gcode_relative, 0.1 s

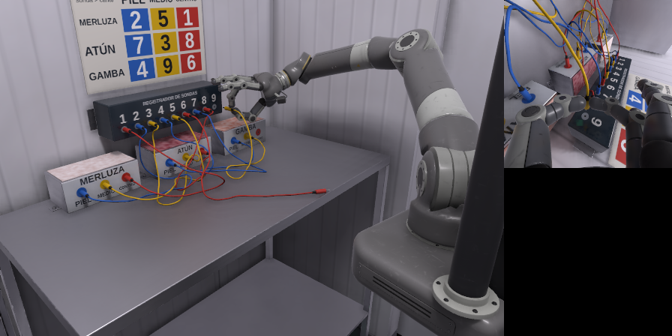R 777 36 168, 24 89 -39, -9 42 90, 4, tips 0 -16 158, 30 95 176, 0 12 160, -30 95 177. Base. Camera -266 682 475, 76 -52 -39, -58 -82 -2

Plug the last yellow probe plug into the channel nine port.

G91 G1 X1.8 Y1.0 Z-0.3 A0.0 B0.0 C0.0 S0.0
M100 (thumb) 0.0 -2.0 1.0
M100 (middle) 0.0 2.0 2.0
